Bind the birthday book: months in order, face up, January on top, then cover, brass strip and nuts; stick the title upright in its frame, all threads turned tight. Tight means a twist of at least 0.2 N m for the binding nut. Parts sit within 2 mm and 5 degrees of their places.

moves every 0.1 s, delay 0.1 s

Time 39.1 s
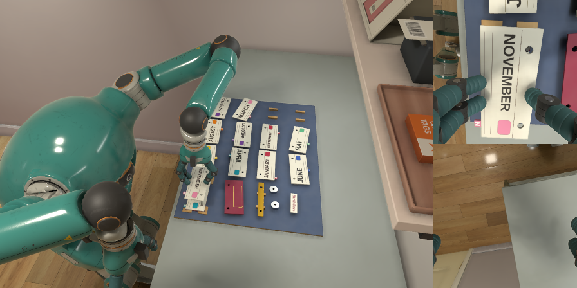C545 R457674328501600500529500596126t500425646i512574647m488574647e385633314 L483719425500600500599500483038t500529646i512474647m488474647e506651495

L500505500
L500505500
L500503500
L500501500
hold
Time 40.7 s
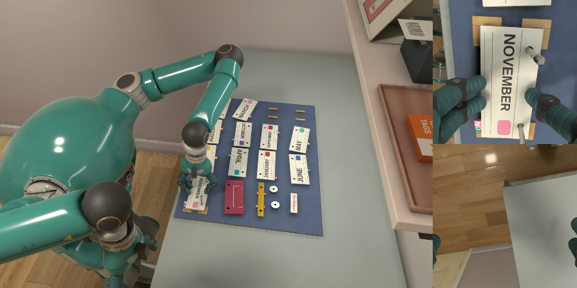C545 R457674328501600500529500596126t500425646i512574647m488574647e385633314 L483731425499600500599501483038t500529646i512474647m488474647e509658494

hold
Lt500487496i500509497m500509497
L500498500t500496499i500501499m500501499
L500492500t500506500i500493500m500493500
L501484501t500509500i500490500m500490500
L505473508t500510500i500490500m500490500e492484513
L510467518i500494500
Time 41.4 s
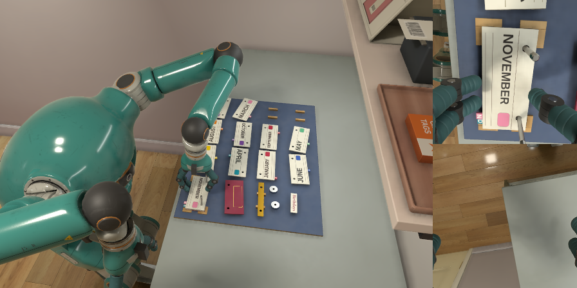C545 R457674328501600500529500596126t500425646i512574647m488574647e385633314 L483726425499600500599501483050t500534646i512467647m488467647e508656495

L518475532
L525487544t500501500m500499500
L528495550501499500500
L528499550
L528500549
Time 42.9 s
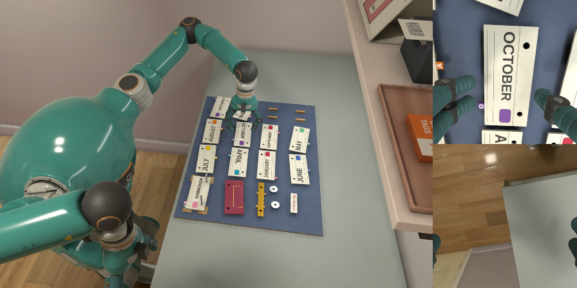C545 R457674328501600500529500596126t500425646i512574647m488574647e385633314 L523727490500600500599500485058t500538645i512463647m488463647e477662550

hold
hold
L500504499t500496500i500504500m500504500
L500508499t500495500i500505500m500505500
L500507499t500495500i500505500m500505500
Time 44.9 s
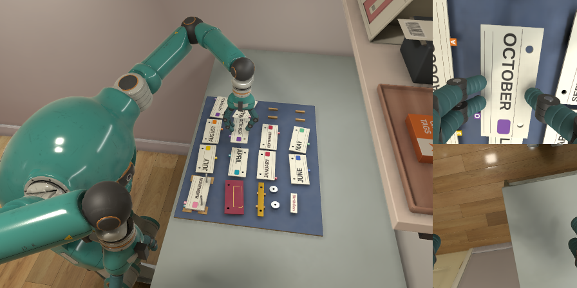C545 R457674328501600500528500596126t500425646i512574647m488574647e385633315 L518718482501600500599499486038t500529646i512474647m488473647e479661548

L471493447
L470498446
L469500446500501501500
L470500447e529489455
L470500447e526488450
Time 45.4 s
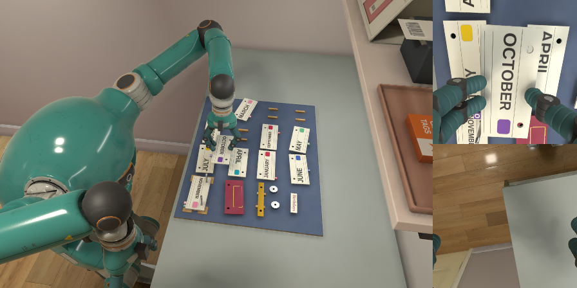C545 R457674328501600500529500596126t500425646i512574647m488574647e385633315 L501715454500600500599500484038t500529646i512474647m488473647e494656531

L470500447e523489446
L471501449e519491445
L474502454499501500500e513493448
L481506467
L490507481
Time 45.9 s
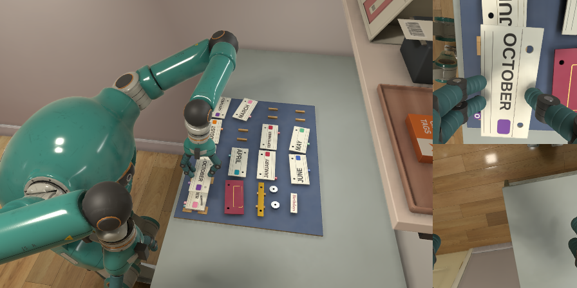C545 R457674328501600500529500596126t500425646i512574647m488574647e385633315 L485716428500600500599500483038t500529646i512474647m488473647e505650501

L496504492
hold
hold
L500501500500499501500
L499503500
L499504500
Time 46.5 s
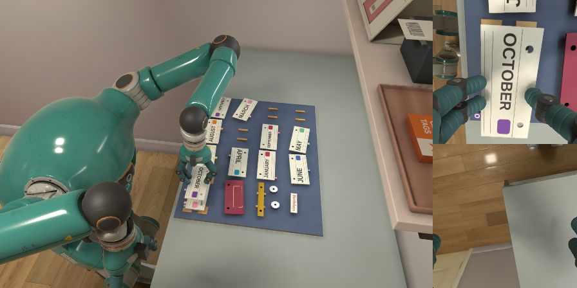C545 R457674328501600500528500596126t500425646i512574647m488574647e385633315 L483718424499600500599500484038t500529646i512474647m488473647e506651495

L500504500
L500505500
L500505500
L500503500
hold
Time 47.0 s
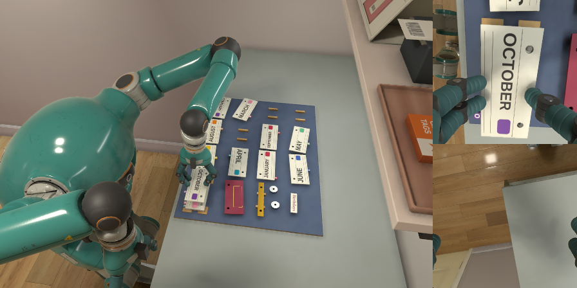C545 R457674328501600500528500596126t500425646i512574647m488574647e385633315 L483720424499600500599501484038t500529646i512474647m488473647e507652495

hold
L500508501
L500515501
L500518500
L501517500
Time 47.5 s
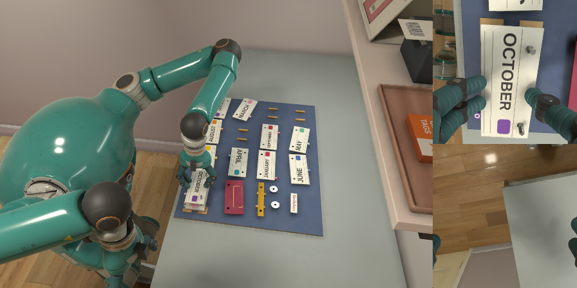C545 R457674328501600500528500596126t500425646i512574647m488574647e385633315 L483723425499600500599501484038t500529646i512474647m488473647e507654494

L501514500
L500509500
hold
hold
hold
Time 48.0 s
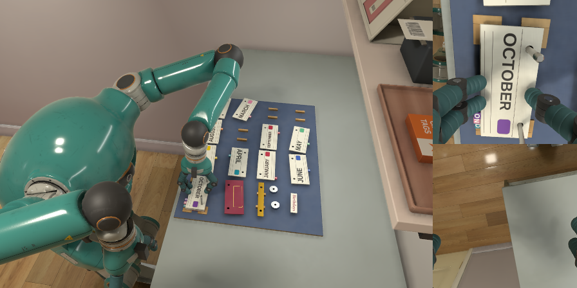C545 R457674328501600500528500596126t500425646i512574647m488574647e385633315 L483730424499600500599501484038t500529646i512474647m488473647e509657494

Lt500487496i500509497m500509497
L500498500t500496498i500501498m500501498
L500490500t500506499i500493499m500493499
L502482502t500510500i500490500m500490500
L511473511i500490500m500490500e492486519
L522469522i500494500m500494500e489487533
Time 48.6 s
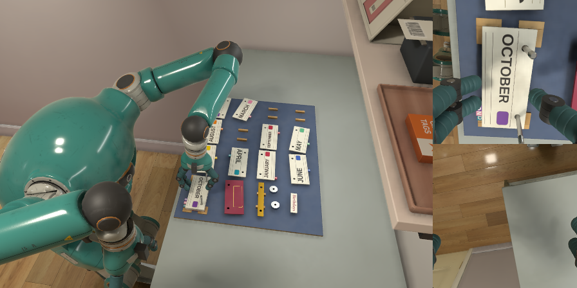C545 R457674328501600500529500596126t500425646i512574647m488574647e385633315 L484725425499600500599501484051t500535645i512467647m488467646e508655495

L533478534t500502500m500498500e488497545
L540490542e487507549
L544498546e484509548
L544500545
L544500545
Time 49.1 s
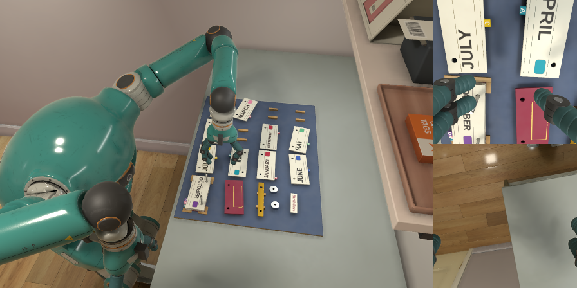C545 R457674328501600500529500596126t500425646i512574647m488574647e385633314 L504717445499600499599501484058t500538645i512463646m488463646e501654518

L544500545500501499500
L544500545
L544500546
L543503545501501500500e489503515
L543507544
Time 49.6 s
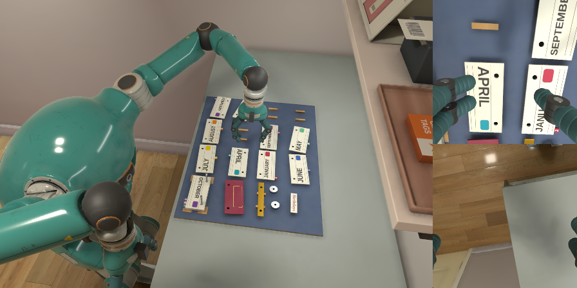C545 R457674328501600500528500596126t500425646i512574647m488574647e385633314 L529717470500600499599500483058t500538645i512463646m488463646e493660534

L539515539
L533523535
L521523522
L509519509
L502511501
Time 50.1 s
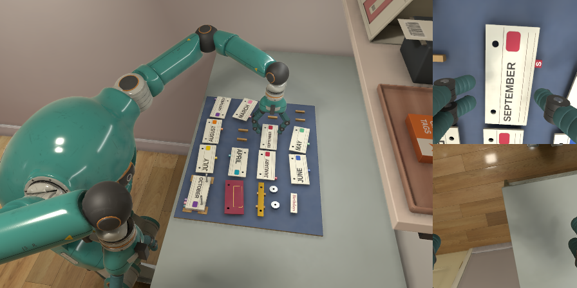C545 R457674328501600500528500596126t500425646i512574647m488574647e385633314 L546726487499600500598501482058t500538645i512463646m488463646e492663538

L500504500500500499500
hold
L500500500
Lt500496500i500504500m500504500
L500504499t500495500i500505500m500505500
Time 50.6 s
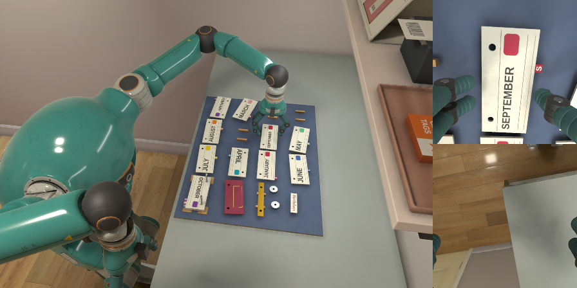C545 R457674328501600500528500596126t500425646i512574647m488574647e385633315 L546728487500600500598500482058t500538645i512463646m488463646e492664538

L500507499t500495500i500505500
L500507500t500495500i500505500m500505500
L500504500t500495500i500505500m500505500
Lt500495500i500505500m500505500
Lt500495500i500505500m500505500
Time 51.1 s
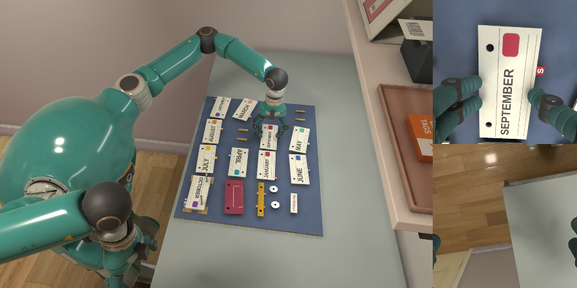C545 R457674328501600500529500596126t500425646i512574647m488574647e385633315 L546731487500600500598500482044t500531646i512470647m488470646e492665538

Lt500495500i500505500m500505500
Lt500495500i500505500m500505500
Lt500499500i500501500m500501500
Lt500494498i500504499m500504499
Lt500489497i500508498m500508498
L500500500t500486495i500511497m500511497
L500493500t500486496
L498483498500502500500
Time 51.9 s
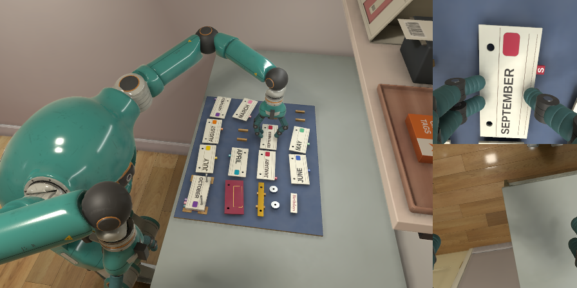C545 R457674328501600500529500596126t500425646i512574647m488574647e385633315 L546730487500600500598500482038t500528646i512472647m488472647e492665538

L491473491500509500500
L482469483500518500500
L475474476500530500500e498489498
L470483471500541500500e499490497
L467491468500548500500
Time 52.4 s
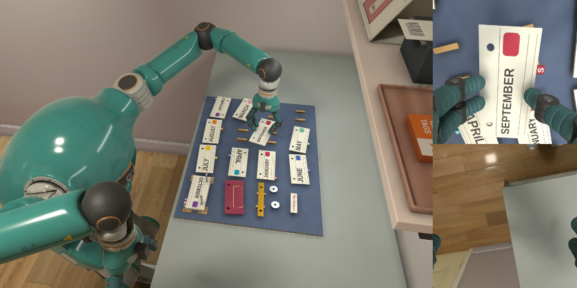C545 R457674328501600500528500596126t500425646i512574647m488574647e385633315 L538717479501600500586499449038t500528646i512472647m488472647e491661537

L467496468500551500500
L467499468500552501500
L466500468500552501500
L467500468500551500500e510497486
L467500468500552500500e511495483
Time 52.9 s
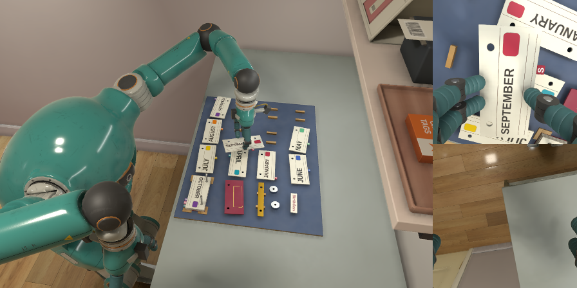C545 R457674328501600500528500596126t500425646i512574647m488574647e385633315 L519715461501600500507500400038t500528646i512472647m488472647e494660533

L466500468500552501500e513497480
L466500468500551501500e514498478
L467500468500552501500
L467500467500552501500
L467500468500552501500
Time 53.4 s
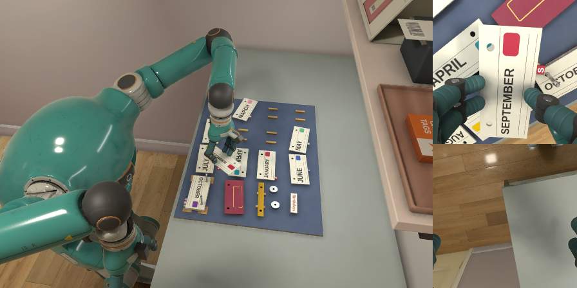C545 R457674328501600500529500596126t500425646i512574647m488574647e385633315 L500715444500600500420500439038t500528646i512472647m488472647e501658521

L467500468499550501500e513498465
L466502468499542501500
L468503470500532500500
L476505477500520500500
L485507485499509500500
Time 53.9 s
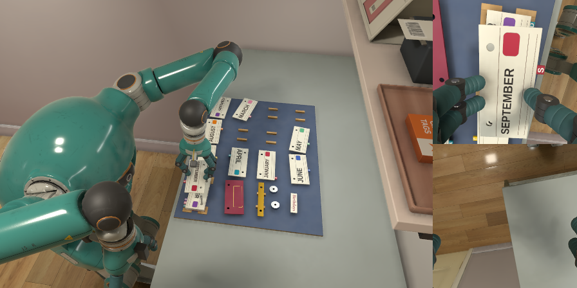C545 R457674328501600500529500596126t500425646i512574647m488574647e385633315 L482716428500600500401500512038t500528646i512472647m488472647e508658499

L493505493499503501500
hold
L500500500
hold
hold
L503500500
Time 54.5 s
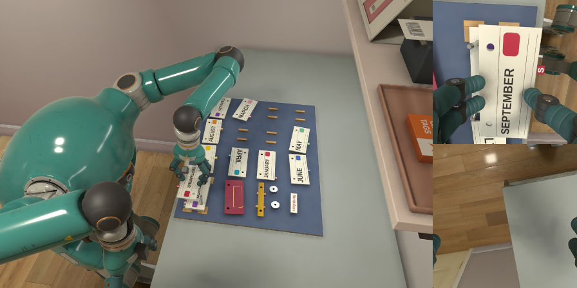C545 R457674328501600500529500596126t500425646i512574647m488574647e385633315 L479718425499600499402499517038t500528646i512472647m488472647e509659494

L506500500500500499500
L509500499
L511500499
L510500499500499500500
L507500499
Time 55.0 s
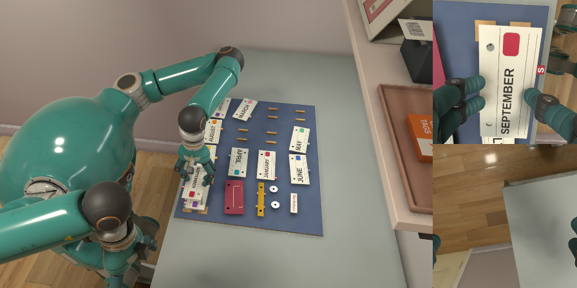C545 R457674328501600500528500596126t500425646i512574647m488574647e385633315 L483718425500600499401500517038t500528646i512472647m488472647e509660495

L503501499500500499500
L501502500
L500503500
L500504500
L500505500
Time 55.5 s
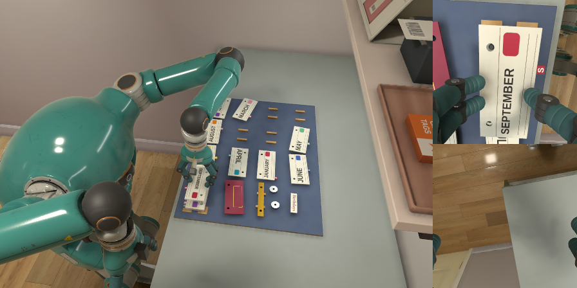C545 R457674328501600500528500596126t500425646i512574647m488574647e385633315 L484719424501600499401501517038t500528646i512472647m488472647e510661495

L500506500
hold
hold
hold
L500507500
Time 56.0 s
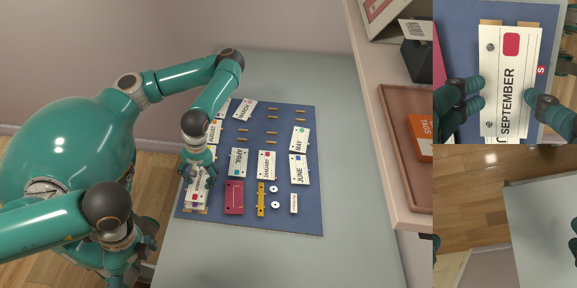C545 R457674328501600500528500596126t500425646i512574647m488574647e385633315 L484721424501600499401501517038t500528646i512472647m488472647e510662495

L500514500
L500517500e502506501
L500516500
L500512500
L500508500
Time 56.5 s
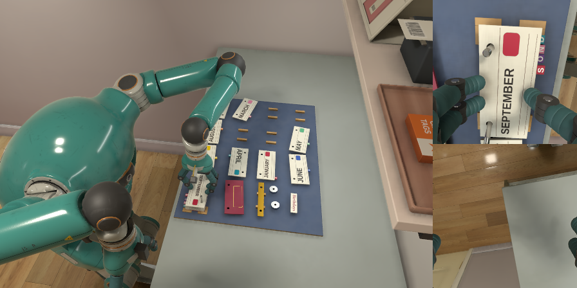C545 R457674328501600500529500596126t500425646i512574647m488574647e385633315 L484728424501600499401501517038t500528646i512472647m488472647e511665494

L500504500
hold
hold
L500499500m500510497
L500497500t500492497i500506498m500506498
L500491500t500502499i500497499m500497499
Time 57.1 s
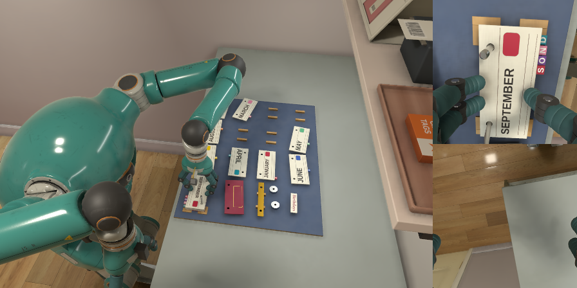C545 R457674328501600500528500596126t500425646i512574647m488574647e385633315 L484729424501600499401501517038t500528646i512472647m488472647e511666494

L501484502t500509500i500491500m500491500
L507475513t500511500i500490500m500490500
L512471526
L517479542t500504500i500497500m500497500e485491550
L519490552e479497560
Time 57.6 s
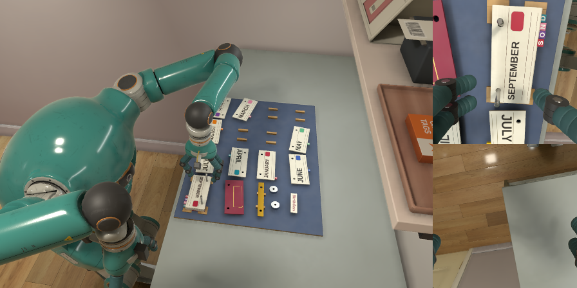C545 R457674328501600500529500596126t500425646i512574647m488574647e385633315 L487719430501600499401501517056t500537645i512464646m488464646e509661502

L518497558500499501500e472502563
L514500558e466502559
L510500559501499500500e459500558
L506501560
L502504560501499500500
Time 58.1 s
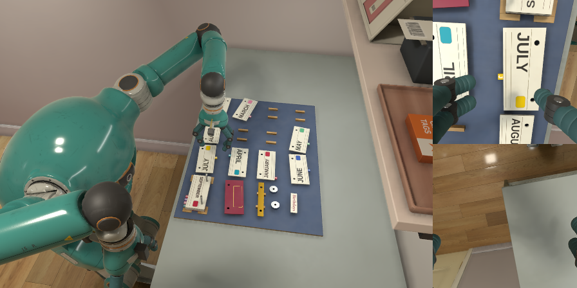C545 R457674328501600500529499596126t500425646i512574647m488574647e385633314 L496717463501600499401501515058t500538645i512463647m488463646e492661536

L498507558
L495515553
L495523544
L496523527501499500500
L498518511
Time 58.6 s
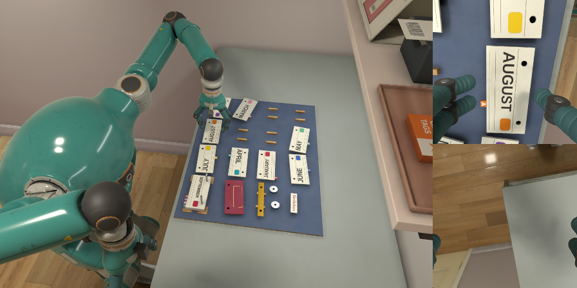C545 R457674328501600500528499596126t500425646i512574647m488574647e385633314 L495724491501600499401501514058t500538645i512463647m488463646e463660557

L500510502
L500503500500500500500
L500500500
hold
Lt500496500i500504500m500504500
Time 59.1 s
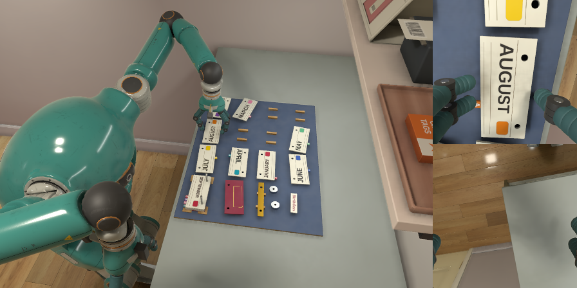C545 R457674328501600500528500596126t500425646i512574647m488574647e385633315 L495728493501600499401501514058t500538645i512463647m488463646e460660558

L501504500t500495500i500505500m500505500
L501507500t500495500i500505500m500505500
L500506500t500495500i500505500m500505500
L500504500t500495500i500505500m500505500
Lt500495500i500505500m500505500
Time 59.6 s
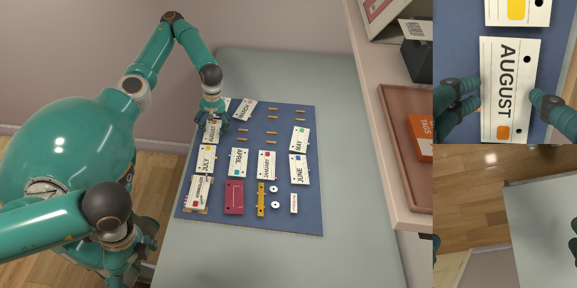C545 R457674328501600500529500596126t500425646i512574647m488574647e385633315 L495730493501600499401501514047t500532645i512469647m488469647e460660558

Lt500495500i500505500m500505500
Lt500495500i500505500m500505500
Lt500495500i500505500m500505500
Lt500501500i500505500m500501500
Lt500497499i500503499m500502499
Lt500491497i500506498m500506498
L499500500t500486496i500510497m500510497
L499493499t500485496
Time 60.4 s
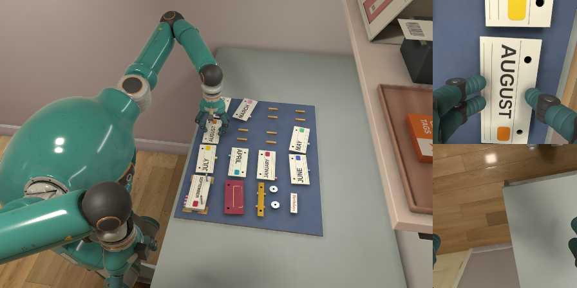C545 R457674328501600500528500596126t500425646i512574647m488574647e385633315 L495730492501600499401501514039t500529645i512473647m488473646e461660558

L501484497500499500500
L502476491500492500500
L503473484500482501500
L504478476500469501500
L505484471500459500500
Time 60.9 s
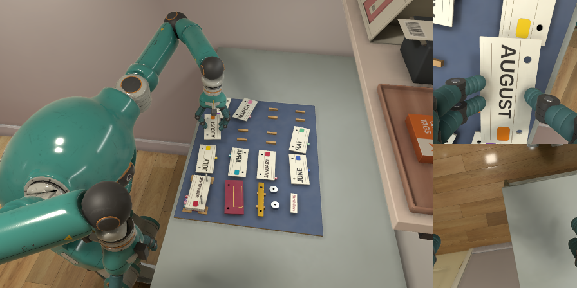C545 R457674328501600500528500596126t500425646i512574647m488574647e385633315 L496721489500600499400500501038t500529645i512473647m488473647e464660557

L504489468500453500500e536500479
L502492467500451500500
L501495466500450500500
L500498466500448500500
L499500466500448499500e529497471
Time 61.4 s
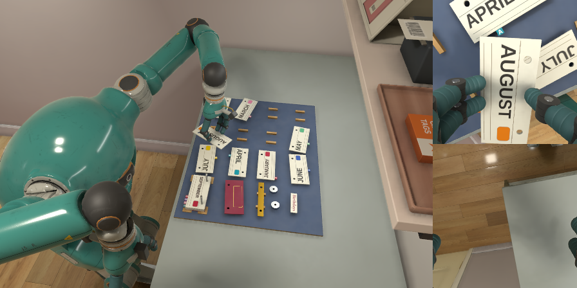C545 R457674328501600500529500596126t500425646i512574647m488574647e385633315 L497715470500600500442500419038t500529645i512473647m488473647e483661545

L497500466499447499500e525495471
L495500466499447500500e523495470
L493500467499448500500e521494468
L492500467500447500500e520493467
L491500467499447500500e516490466
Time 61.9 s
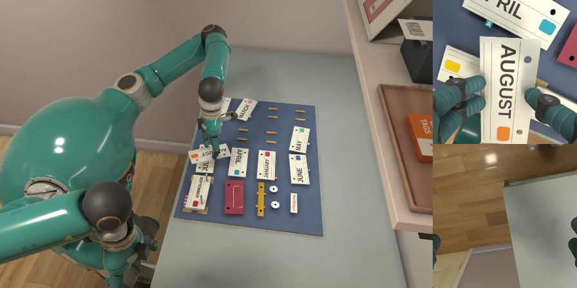C545 R457674328501600500528500596126t500425646i512574647m488574647e385633315 L495715453500600499525499403038t500529645i512473647m488473647e497659528

L489500467499448500500
L488500468499450500500
L486501467500455501500
L486503468500464501500
L487505474500478500500
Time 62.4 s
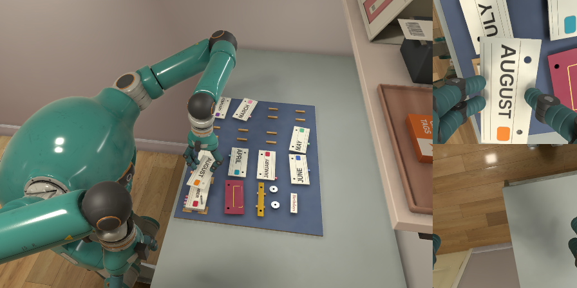C545 R457674328501600500529500596126t500425646i512574647m488574647e385633315 L487716434500600500595500468038t500529645i512473647m488473647e504654508

L490507482499490500500
L495505491499496500500
hold
hold
L500501500
L499503500500500501500
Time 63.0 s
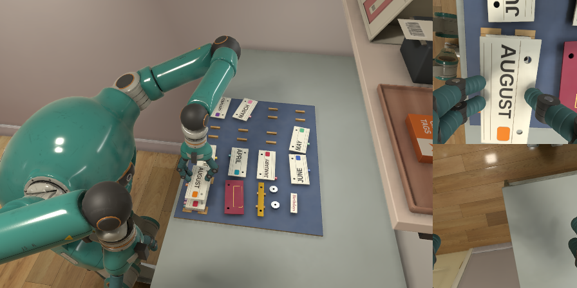C545 R457674328501600500529500596126t500425646i512574647m488574647e385633315 L484718427500600499599500483038t500529645i512473647m488473647e507653498

L499504500e499498499
L500504500e499498499
L500504500
L500505500
hold
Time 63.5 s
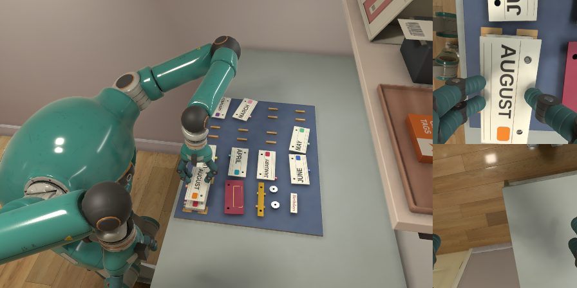C545 R457674328501600500528500596126t500425646i512574647m488574647e385633315 L484720427499600499599501483038t500529645i512473647m488473647e507653498

hold
L500500500
hold
L500502500
L500507500
L500512500
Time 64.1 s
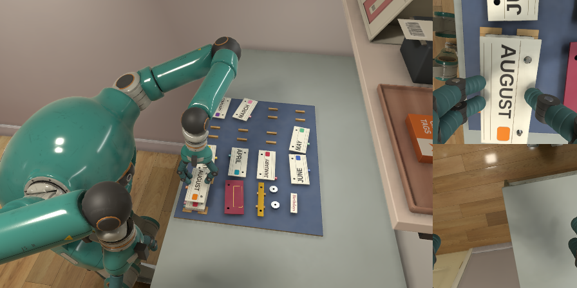C545 R457674328501600500528500596126t500425646i512574647m488574647e385633315 L484721427499600499599501483038t500529645i512473647m488473647e507654498

L500515500
L500515501
L500511500
L500507500
hold
